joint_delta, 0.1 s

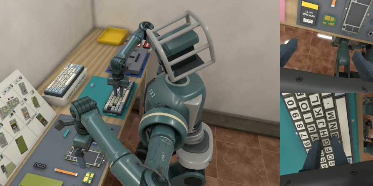R joints 115 48 -114 129 -80 76 -13, 340 -167 44, 0 0 -100, -100 1 0, 23. L joints 10 111 18 125 -57 99 -141, 289 344 205, 0 0 -100, 0 -100 0, 110. Torso joints 263. Base. Camera 35 795 887, 14 -76 -64, -97 -22 4

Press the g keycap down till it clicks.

R503501503499505503498477 B500500500
